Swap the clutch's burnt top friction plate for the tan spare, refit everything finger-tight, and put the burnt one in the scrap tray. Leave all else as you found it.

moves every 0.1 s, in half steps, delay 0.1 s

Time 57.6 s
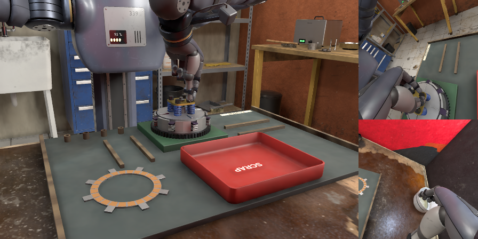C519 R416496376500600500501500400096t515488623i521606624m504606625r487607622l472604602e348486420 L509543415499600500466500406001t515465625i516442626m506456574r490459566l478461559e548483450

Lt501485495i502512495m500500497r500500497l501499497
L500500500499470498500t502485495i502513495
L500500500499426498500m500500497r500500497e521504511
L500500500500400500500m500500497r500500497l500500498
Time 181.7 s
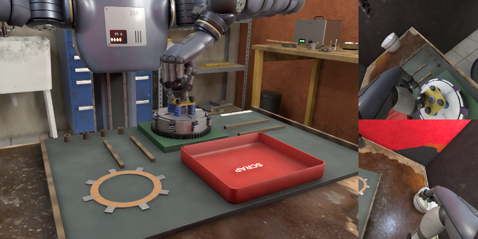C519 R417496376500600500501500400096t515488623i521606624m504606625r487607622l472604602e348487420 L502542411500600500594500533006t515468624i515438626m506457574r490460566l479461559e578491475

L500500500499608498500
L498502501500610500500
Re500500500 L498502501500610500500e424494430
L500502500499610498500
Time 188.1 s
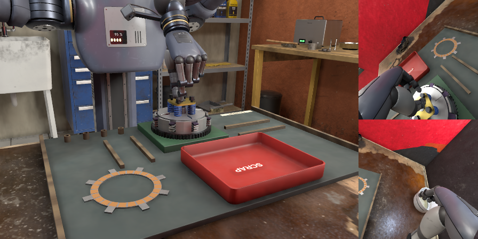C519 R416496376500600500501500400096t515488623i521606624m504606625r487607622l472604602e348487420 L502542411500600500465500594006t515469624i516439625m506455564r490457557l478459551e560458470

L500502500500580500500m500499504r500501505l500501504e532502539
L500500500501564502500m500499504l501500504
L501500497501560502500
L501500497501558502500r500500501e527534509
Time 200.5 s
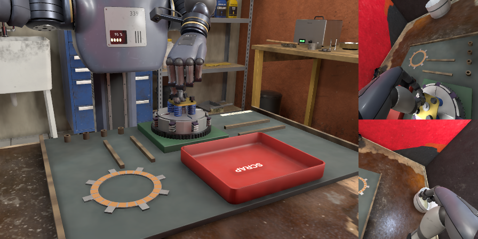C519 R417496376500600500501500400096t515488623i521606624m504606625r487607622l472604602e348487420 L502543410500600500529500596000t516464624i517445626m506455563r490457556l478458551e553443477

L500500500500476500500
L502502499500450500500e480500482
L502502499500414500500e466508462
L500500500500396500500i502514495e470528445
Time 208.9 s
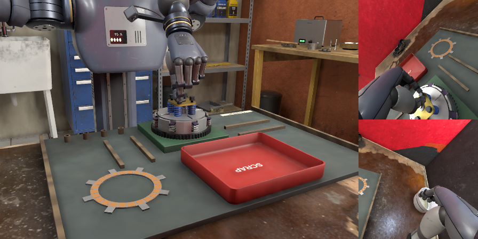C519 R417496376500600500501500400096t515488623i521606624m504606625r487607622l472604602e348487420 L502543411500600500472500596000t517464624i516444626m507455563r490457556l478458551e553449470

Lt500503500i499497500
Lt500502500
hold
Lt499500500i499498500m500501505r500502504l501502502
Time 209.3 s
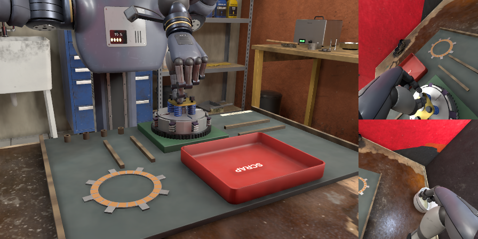C519 R417496376500600500501500400096t515488623i521606624m504606625r487607622l472604602e348487420 L503543410500600500472500596004t517467624i516441626m507455563r490457556l478458551e553449470

L500498500i500498500m500501504r500501504l500501502
L500484500t498500500m500501508r500502507l501502506
L500472500m500500505l500501503
L501478502r500500504
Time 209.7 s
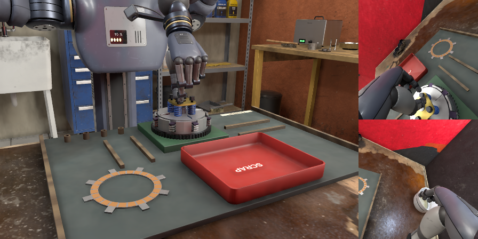C519 R417496376500600500501500400096t515488623i521606624m504606625r487607622l472604602e348487420 L502542410500600500472500596005t516468624i516439626m507456567r490459560l478460554e553449471

L501492502m500500502r500500502l500501503
Lm500500502r500500502
Lr500500502
Li500499500m500500502
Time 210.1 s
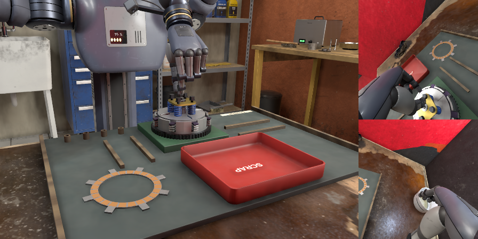C519 R417496376500600500501500400096t515488623i521606624m504606625r487607622l472604602e348487420 L503539411500600500472500596005t515468624i516439626m507456572r490459564l478461558e553447472

Lt500505501i500493501m499500505r500500501
Lt499518503i499479503m498495524
Lt500533501i505465501m498473544
Lt500538498i505467498m500451545
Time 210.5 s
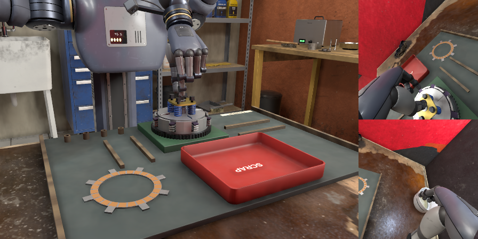C519 R417496376500600500501500400096t515488623i521606624m504606625r487607622l472604602e348487420 L502539411500600500472500596022t515478626i516425628m504456587r490459566l478461559e553447472

Lt501529496i505475495m503444528l500500501
Li504488497m501464509
Lm501480501
hold
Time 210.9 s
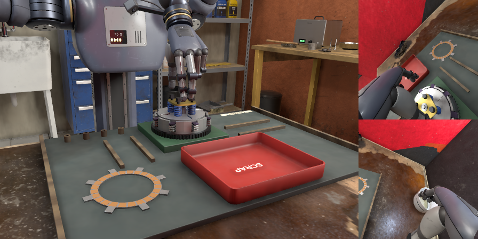C519 R417496376500600500501500400096t515488623i521606624m504606625r487607622l472604602e348487420 L502539411500600500472500596096t515511623i522396625m507400625r490459566l478461560e553447472

hold
Li501500500
hold
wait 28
L501490502500516500500t499490501i500508501m500505500
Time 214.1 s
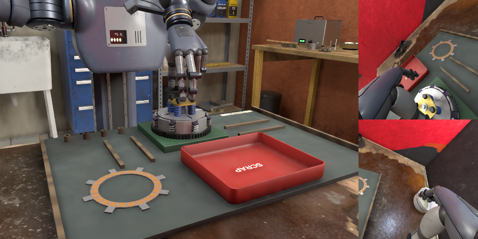C519 R417496376500600500501500400096t515488623i521606624m504606625r487607622l472604602e348487420 L502539411500600500472500596096t516512623i524394624m507394625r490459566l478461560e553447472

L502482506500536500500t499483501i500515501m500512500
L504490509500560500500i500514501
L504502511500576500500t500493500i500510500m500512500
L504508511499574503500t500496500m500505500e562544534
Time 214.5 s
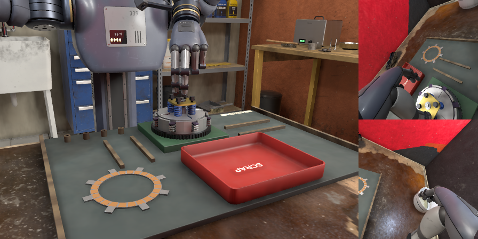C519 R416496376500600500501500400096t515488623i521606624m504606625r487607622l472604602e348487420 L503537412500600500506500600075t515497624i524409626m507405625r490459566l478461560e560449478

L504508509501568502500m500505500e550542526
L504508509500564500500t500496500i500499500m499500500e541542517
L501506508498562501500t500492500i500501500m500502500r500500499l501499499e547566510
L501506508498562501500t500500501m500502500r500501500l501500500e553594505
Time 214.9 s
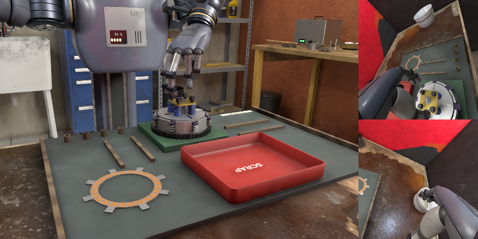C519 R416496376500600500501500400096t515488623i521606624m504606625r487607622l472604602e348487420 L503538414499600500554500584068t515493624i524412626m506410625r490459566l478461560e571458483

L505508509498562501500t500502500i500501500m500503500e548606501
L505508509498562501500r500500501e530590495
L503506507497552499500
L500502504497528499500
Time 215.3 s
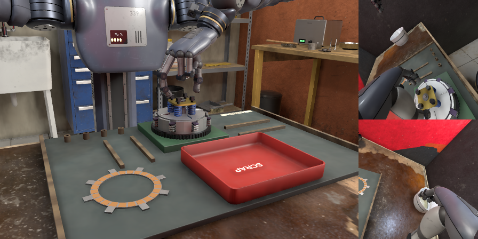C519 R417496376500600500501500400096t515488623i521606624m504606625r487607622l472604602e348487420 L504540416498600500583501556066t515493625i524413626m506412625r490460566l479461560e580478483

L499500503500508500500
hold
L502500499
L502506499
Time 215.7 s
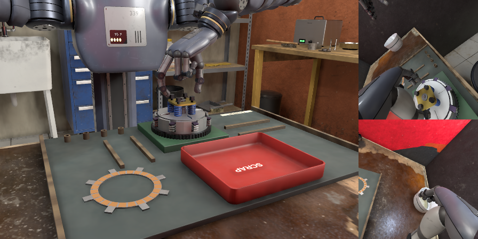C519 R417496376500600500501500400096t515488623i521606624m504606625r487607622l472604602e348487420 L504540416498600500589502545066t515494624i524413626m506413625r490460566l479461560e581481483

L500516500500502500500
L500526500500504500500
L501530497
L501526497500502500500
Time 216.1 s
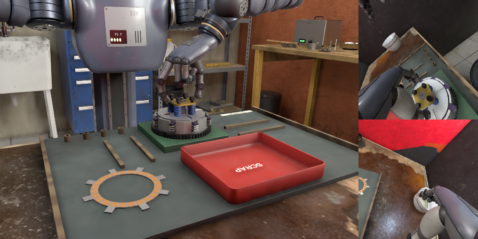C519 R417496376500600500501500400096t515488623i521606624m504606625r487607622l472604602e348487420 L504544416498600500590502544066t515494624i524413626m506413625r490460566l479461560e581483482

hold
hold
Lt500497500i500502500m500503500
Lt500494500i500504500m500505500
Li500504500m500505500
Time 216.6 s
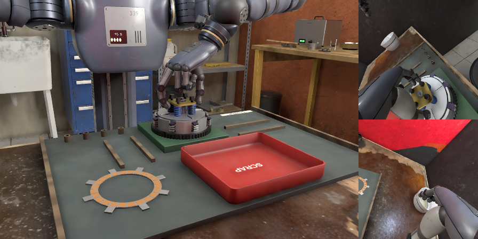C519 R417496376500600500501500400096t515488623i521606624m504606625r487607622l472604602e348487420 L504547416498600500590502543066t515494624i524413626m506413625r490460566l479461560e581485481

Lt500495500i500504500m500505500
Lt500496500i500505500m500505500
Lt500496500i500505500m500505500
Lt500496500i500505500m500505500
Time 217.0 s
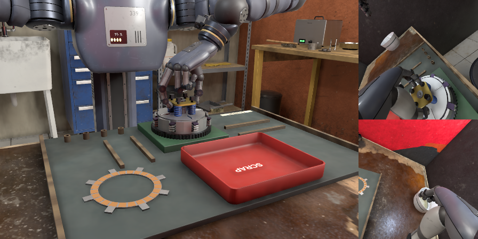C519 R417496376500600500501500400096t515488623i521606624m504606625r487607622l472604602e348487420 L504547416498600500590502543054t515487624i524418626m506420626r490460566l479461560e581485481

Lt500501500i500505500m500502500
Li500505500m500500499
Lt500495500i500502500m500503499r500500499
Lt501488499i499503499m500505499r500500497l500500498
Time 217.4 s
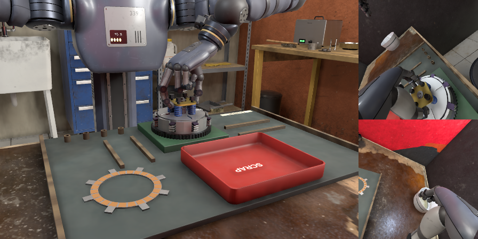C519 R417496376500600500501500400096t515488623i521606624m504606625r487607622l472604602e348487420 L504547416498600500590502543050t515488624i524423626m506422626r490460566l479461560e581485481

Lt501482498i499505499m500507499l501500497
Lt501484498r500500497
Li500508499m500508498r500500497l501499497
Lm500509498r500500497
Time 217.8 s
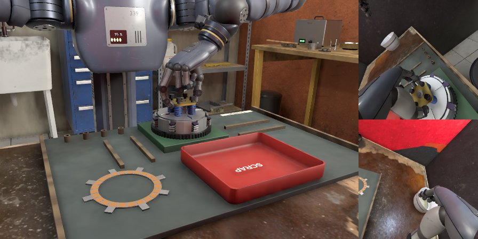C519 R417496376500600500501500400096t515488623i521606624m504606625r487607622l472604602e348487420 L504547416498600500590502543047t515485624i523422625m506423625r490460563l479461557e581485481

Lr500500497l500500497
Li499507499r500500497l500500498
hold
Lt501485498r500499497l500499498
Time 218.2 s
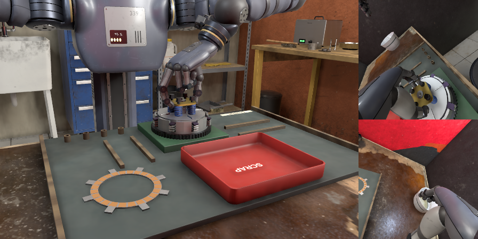C519 R417496376500600500501500400096t515488623i521606624m504606625r487607622l472604602e348487420 L504547416498600500590502543047t515485624i524423625m506423625r490460560l479461554e581485481

L500488500
L501472502
L505460502
L512456504r499499499l500499499e503480514
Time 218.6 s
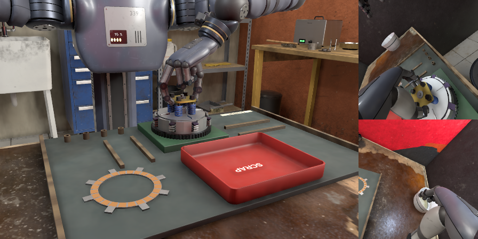C519 R417496376500600500501500400096t515488623i521606624m504606625r487607622l472604602e348487420 L504544416498600499590502543047t515485624i524423625m506423625r491459557l479460552e581484482

L531466509e511484528
L556486517
L572512522
L581534523t500484498r500498499l500499499
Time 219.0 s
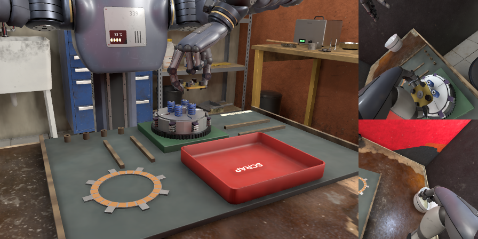C519 R416496376500600500501500400096t515488623i521606624m504606625r487607622l472604602e348487420 L511537418499600499590502543047t515485624i524423625m506423625r490458557l478459551e584482488

L584544524
L584546524500498500500e519524555
L584546524
L583546522
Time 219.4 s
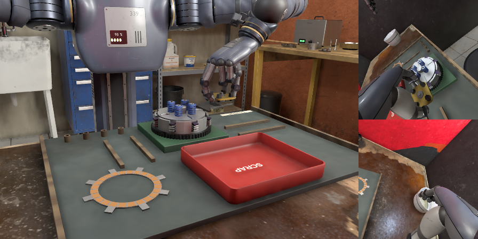C519 R417496376500600500501500400096t515488623i521606624m504606625r487607622l472604602e348487420 L530546423498600499590502544047t515485625i524423625m506423625r490457556l478458550e589489501

L577544522
L570538521
L551534515501498497500
L529534508
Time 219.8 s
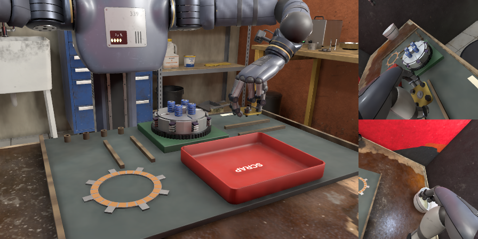C519 R417496376500600500501500400096t515488623i521606624m504606625r487607622l472604602e348487420 L547556428498600499590502544047t515485625i524423625m506423625r490456556l478458550e592495511

L512522504
L503508501
hold
hold
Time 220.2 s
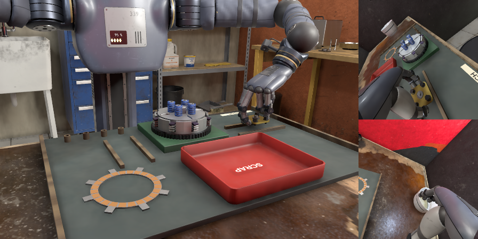C519 R417496376500600500501500400096t515488623i521606624m504606625r487607622l472604602e348487420 L551561429499600500589501545047t515485625i524423625m506423625r490456556l478458550e592497512

L500498500
hold
L499502498
L499508498e498498490
L499514498e498498490
L499516498
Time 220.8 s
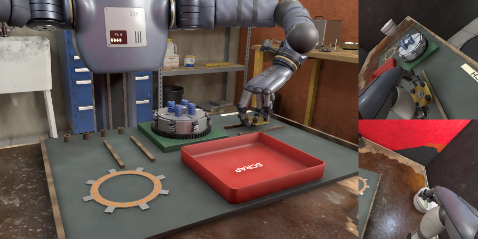C519 R417496376500600500501500400096t515488623i521606624m504606625r487607622l472604602e348487420 L551562429499600500589501545047t515485625i524423625m506423625r490456556l478458550e592497512

L500514500
hold
L500502500
hold
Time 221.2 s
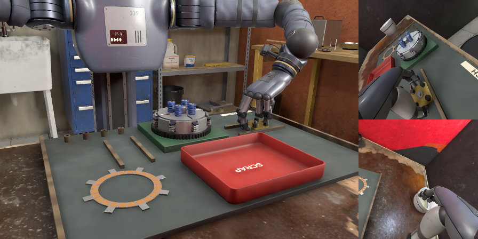C519 R417496376500600500501500400096t515488623i521606624m504606625r487607622l472604602e348487420 L551564429499600500589501545047t515485625i524423625m506423625r490456556l478458550e592497511

hold
Lt501491499i500504500m500505499
L500502500500502500500t500498500i500501500m500501500
Lt500501500i500499500m500499500
L500502500500500500500t500503500i500498500m500498500
Lt500504500i500496500m500496500
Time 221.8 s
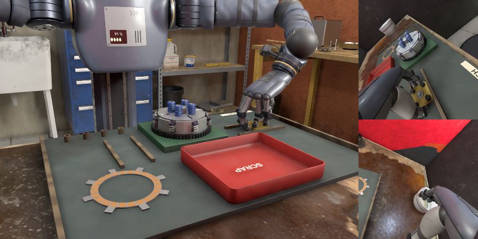C519 R416496376500600500501500400096t515488623i521606624m504606625r487607622l472604602e348487420 L551564429500600500590500544048t515486625i524422626m506422625r490456556l478458550e592497511

Lt500507500i500494500m500493500r500501501l500501501
Lt500508500i500492500m500491500r500501502l501503503
Lt500508500i500495500m500491500r500501505l500502504
Lt500507500r500503505l501502506
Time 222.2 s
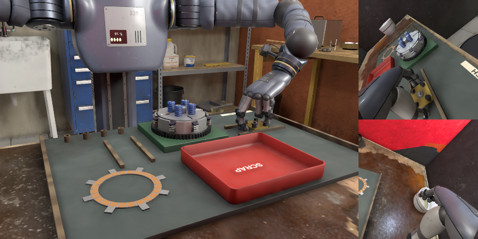C519 R417496376500600500501500400096t515488623i521606624m504606625r487607622l472604602e348487420 L551564429500600500590500544062t515492625i524415626m506415625r490458557l478460552e592497511

Lm500495500r500502506
L500496500t500502500m500498500r500501506l501501505
L500482500t500495500i500501500m500502500r500500504
L500470500t500488500i499504500m500507500r500499500l500499500
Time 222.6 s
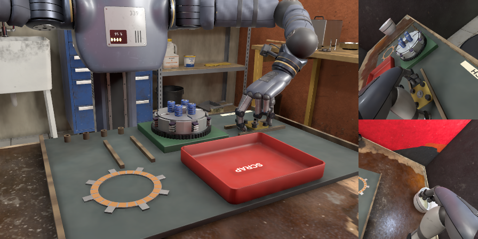C519 R417496376500600500501500400096t515488623i521606624m504606625r487607622l472604602e348487420 L551564429499600500590500544070t515496625i524414626m506410625r490460565l479461558e592497511

L500466500t500483499i499507500m500509499r500500497l501500497
L500472500t500501500i500499500m500500501r500500501l500500501
L500486500m500497501r500500502l500500502
Lm500496501r500500502l500500502
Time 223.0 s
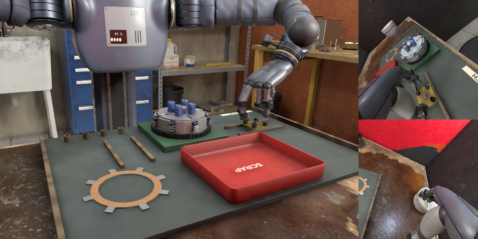C519 R417496376500600500501500400096t515488623i521606624m504606625r487607622l472604602e348487420 L551557429500600500590500544055t515486625i523417626m506416625r490460564l479461558e592496512

Lr500500501
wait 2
Lt500504500i499495500m499510497
Lt500510500i496488500m498530483
Lt500514500i494486500m499539465
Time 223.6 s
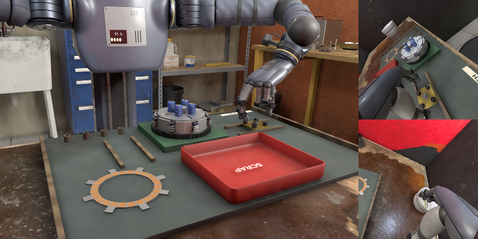C519 R417496376500600500501500400096t515488623i521606624m504606625r487607622l472604602e348487420 L551557429499600500590500544064t515493625i524413626m506416625r490460566l479461559e592495512

Lt500515499i494489499m501529458
Lt500511498i495494498m501515468
Li497496498
Lm500502493
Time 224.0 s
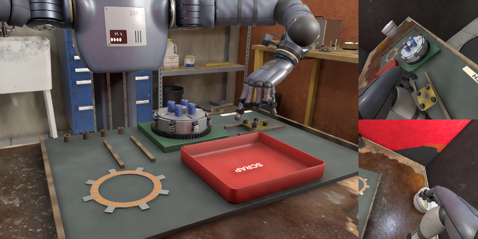C519 R417496376500600500501500400096t515488623i521606624m504606625r487607622l472604602e348487420 L551557429499600500590500544067t515509624i517399626m506455582r490460566l479461559e592496512

Lm500500496
L496490500500492500500t500494501i500505500
L482470498500474500500t500489501i500511500
L471460498500458500500t500486501e500468523
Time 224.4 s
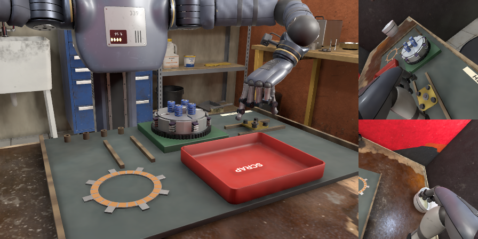C519 R417496376500600500501500400096t515488623i521606624m504606625r487607622l472604602e348487420 L551557428499600500588501547068t515511623i515401626m506456575r490460566l479461559e592495512

L464470496502446499500t500487500
L461482493502442499500t500487500i500507499
L461490493500440500500t500487500i500511500
L462490495500440500500t500487500i500512500
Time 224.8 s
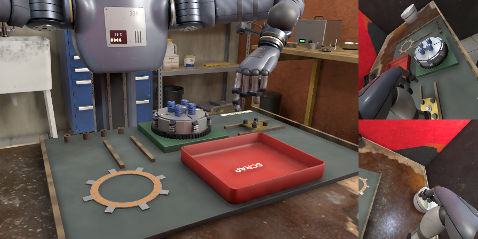C519 R416496376500600500501500400096t515488623i521606624m504606625r487607622l472604602e348487420 L543550428500600501565499576046t515495624i515411625m506456575r490460566l479461559e592489516

L460490496501440502500t500489500i500512500
L459490494500440500500t500490500i500512500e495494464
L459488492500436500500t500492500i500505500
L456488491500430500500t500497500i500505500
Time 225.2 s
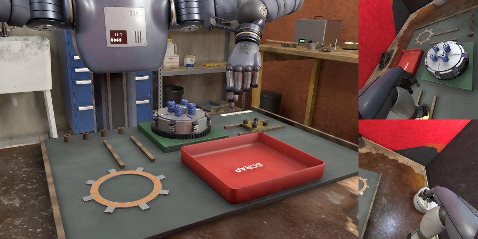C519 R417496376500600500501500400096t515488623i521606624m504606625r487607622l472604602e348487420 L536548427500600501531499595026t515482624i515425626m506456575r490460566l479461559e591486511

L453486490498426501500t500497500
L447484490498418501500t500501500e454468378
L441484490500408500500t500495499i500507499m500500498r500500499l500500499e427460354
L436482490502402499500t500498500i500503500m500500499r499500500l500499500e401464347
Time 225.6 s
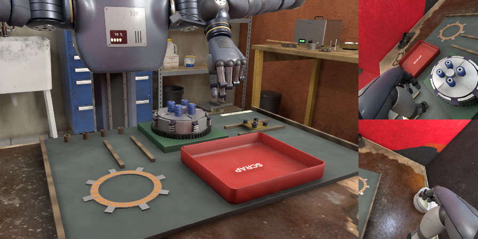C519 R417496376500600500501500400096t515488623i521606624m504606625r487607622l472604602e348487420 L526546425499600500478500598018t515476624i516431626m506457575r490460566l479461559e585482491

L434482489502398499500t500493499i500507499m500500498r500500499l500500499e383464361
L439492491502406499500t500500501i499498500m500500501r500500501l500500501e377454391
L451510495502426499500t500501500e393452427
L471516496500454500500e429468461
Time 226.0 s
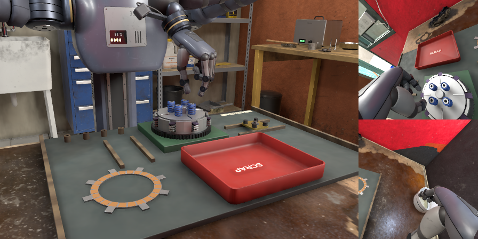C519 R417496376500600500501500400096t515488623i521606624m504606625r487607622l472604602e348487420 L512542423499600500418500558011t515472624i516436625m506457573r490460565l478461559e562473462

L491508499500480500500e471486485
L500502500i500499500
hold
hold
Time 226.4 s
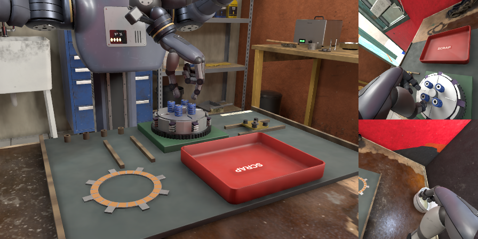C519 R417496376500600500501500400096t515488623i521606624m504606625r487607622l472604602e348487420 L507544422500600500405500531015t515474624i515433625m506457574r490460566l478461560e552469457

L500512500
L500522500
L500526500
L500524500
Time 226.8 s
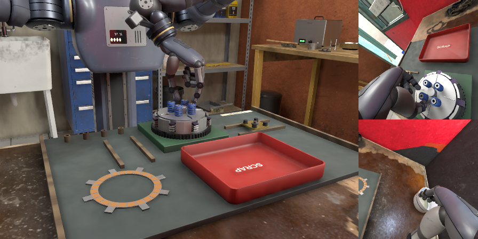C519 R416496376500600500501500400096t515488623i521606624m504606625r487607622l472604602e348487420 L506546422500600500405500532015t515474624i515433625m506457574r490460566l478461560e552470456

L501516502
hold
hold
Lt500497500i500503500
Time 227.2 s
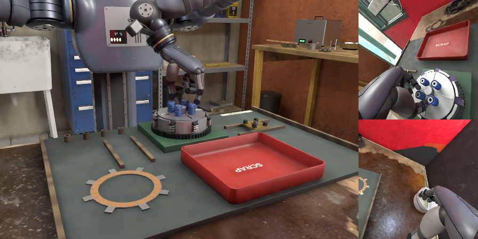C519 R417496376500600500501500400096t515488623i521606624m504606625r487607622l472604602e348487420 L506550422500600500405500532015t515474624i515433625m506457574r490460566l478461560e552472455

Lt500496500i500504500
hold
Lt500496500i500505500
Lt500497500i500505500
Lt500501500i500505500
